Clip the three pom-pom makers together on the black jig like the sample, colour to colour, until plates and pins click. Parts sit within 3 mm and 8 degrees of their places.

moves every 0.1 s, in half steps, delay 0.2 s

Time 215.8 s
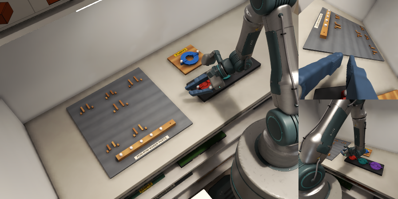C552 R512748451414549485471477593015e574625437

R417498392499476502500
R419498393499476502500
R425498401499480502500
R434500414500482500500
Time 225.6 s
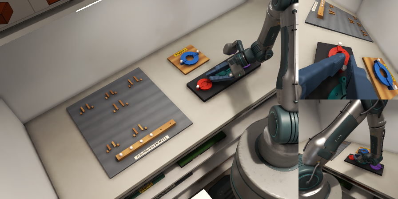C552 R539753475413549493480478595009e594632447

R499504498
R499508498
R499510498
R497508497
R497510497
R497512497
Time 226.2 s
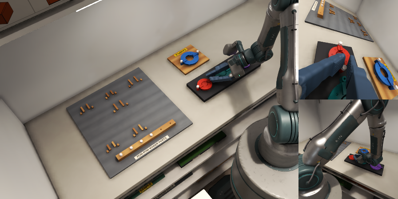C552 R539753475413548493480478595009e594633448

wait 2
R497510497
R497506497
R499502498
R499500498
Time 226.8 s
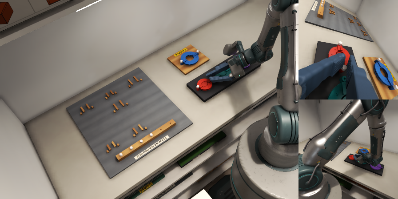C552 R539753475413548493480478595009e594633448

hold
hold
R499500498502500501506
hold
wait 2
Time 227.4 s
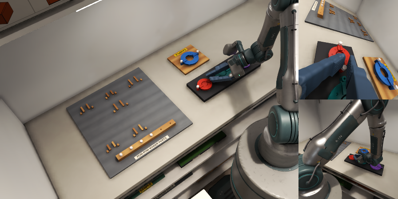C552 R539753475413548493480478595009e594633448

hold
hold
R499490498
R501482498
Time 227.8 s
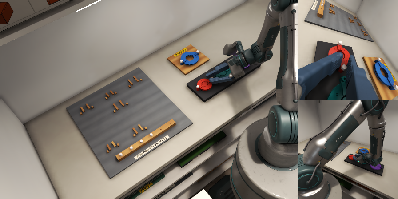C552 R539754475413548493480477595016e594633448

R495472494
R489468486500498500500
R472472469500496500500
R449482446500492500500
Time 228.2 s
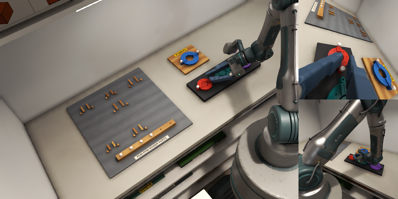C552 R539751475413548493480477595016e594631446

R426492424500488500500
R412496410500486500500
R406498402500484500500
R405498399500484500500
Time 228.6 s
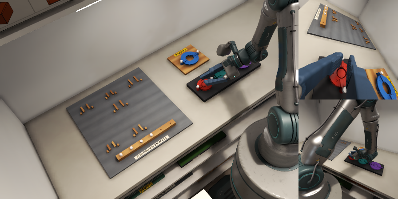C552 R529747465413549489475477594016e587626441

R405498399502484501500
R405498399502484501500
R406498400500484500500
R406498402499484502500
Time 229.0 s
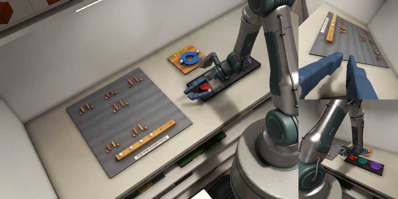C552 R509747445415549479465477591016e572624435

R404496401499484502500
R404498401499484502500
R409498405499484502500
R416500411500484500500
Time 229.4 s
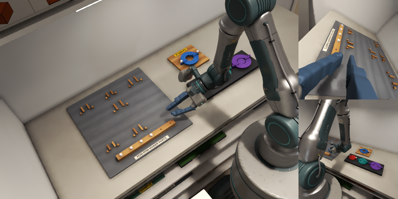C552 R489747424418549470455477586016e555623425

R432504428500488500500
R454514451499492502500
R476520476
R492518491
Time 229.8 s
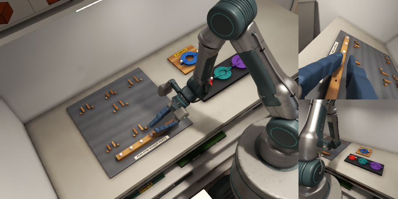C552 R472748406422549461446477581016e542625415

R501510498
R502504501
R502500501
hold
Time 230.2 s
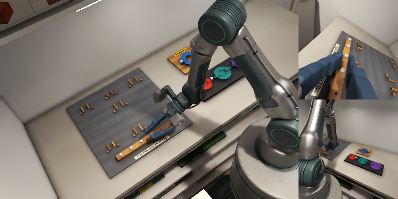C552 R468752402422548460444477580016e536628415

hold
hold
hold
R504498501
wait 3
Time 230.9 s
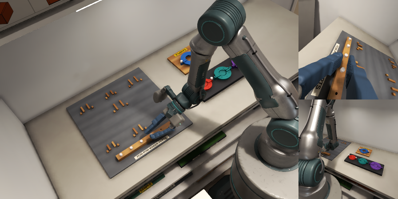C552 R468752402422548460445477580016e536629415

R499502504
R496506505
R496508505
R499508502
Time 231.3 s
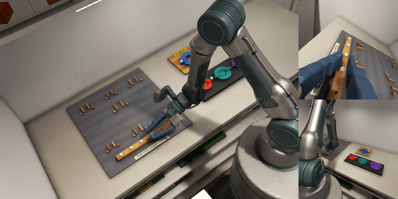C552 R468753403422548460445477580016e536629415

R502510499
R503510497
R503506497
R503502497
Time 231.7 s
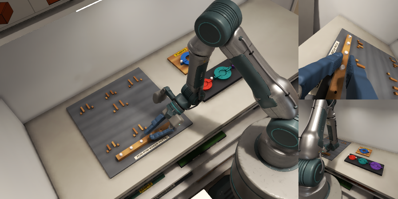C552 R467755403422548460444477580016e534631417

hold
hold
R502500501500500500493
hold
hold
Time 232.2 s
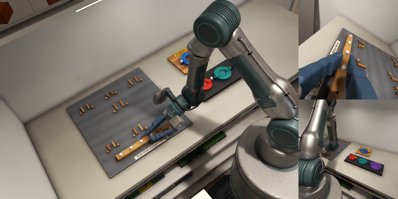C552 R468756403422548460445477580016e533632417

hold
R502500501502500501497
hold
hold
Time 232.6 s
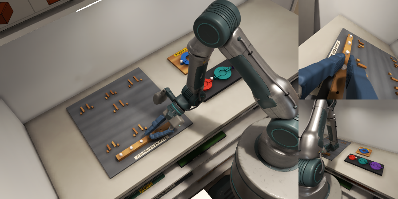C552 R468756403422548460444477580010e533632417

hold
R502488499
R502474499
R504456501
R509448505
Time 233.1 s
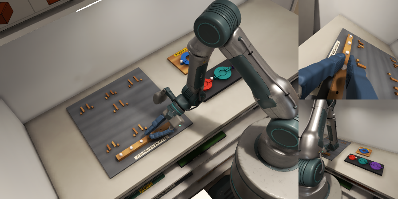C552 R468755403422548460444477580010e534632417

R523448519500504500500
R541454537500506500500
R566468561500510500500
R583482579500512500500
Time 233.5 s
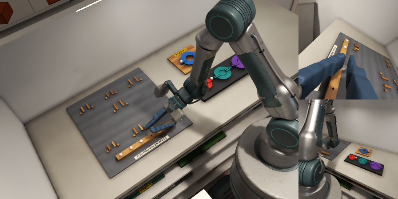C552 R471745406422549462446476581010e542624413

R593492590499514502500
R596498591499514502500
R598500591500514500500
R598500591500514500500
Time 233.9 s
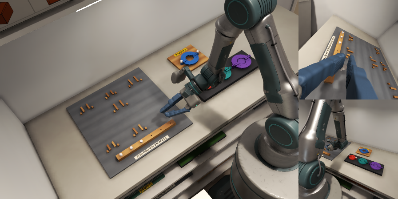C552 R488742423418548469453476585010e555620420

R598500593500514500500
R596500593501514498500
R596498593501516498500
R596498593500516500500
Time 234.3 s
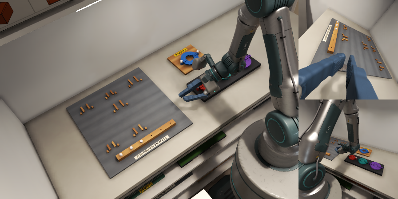C552 R508742442415548477462477590010e570621429

R598500593500514500500
R596500593500514500500
R589500587502514499500
R578504575502512499500
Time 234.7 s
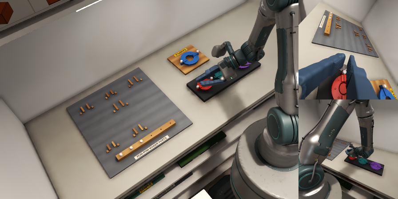C552 R529742462413548486472477593010e585622436

R555512554500510500500
R534520535500506500500
R514520515
R503516503
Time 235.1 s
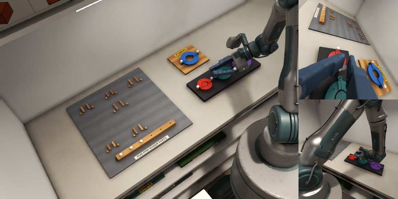C552 R543744476413548493479477595010e596626440

R499508498
R499502498
hold
hold
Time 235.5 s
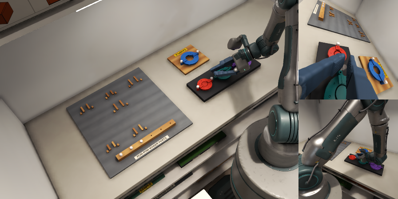C552 R544747477413548493480477595010e598629444

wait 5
R497498495
hold
hold
hold
R502500501
R503502503
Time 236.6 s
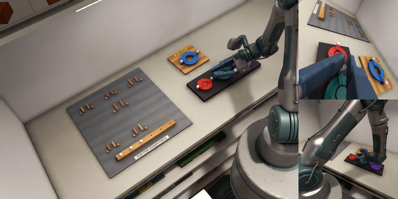C552 R544747477413548493480477595010e597629444

R503504503
R502504501
R501504498
R501504498
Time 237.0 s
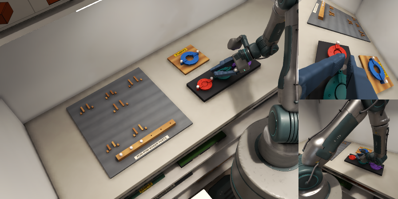C552 R544748478413548493480477595010e598630444

R501504498
R501502498
R499502498
R499502498
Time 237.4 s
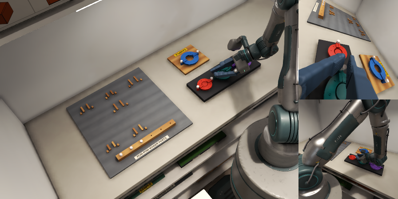C552 R545750478413548493480477595010e598631445

R499502498
hold
hold
R501500496
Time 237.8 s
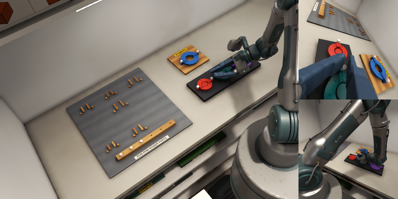C552 R545750478413548493480477595009e598632446

R501502496
R501504496
R501506498
R501506498
R499506498
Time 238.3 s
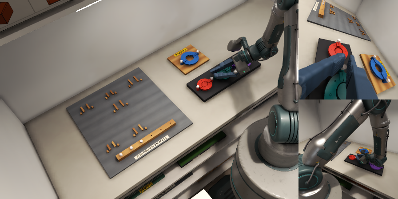C552 R545751478413548493480476595009e598632446

R499506498
R499506498
hold
hold
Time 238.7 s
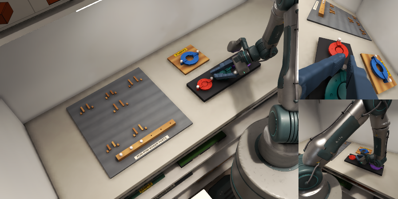C552 R545752478413548493480476595009e598633447

R499506498
R499510498
R499512498
R499510498
R499510498
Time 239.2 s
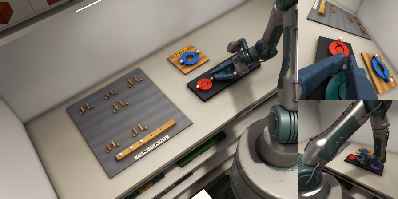C552 R545753478413548493480477595009e598634448

R499512498
hold
hold
R499508498
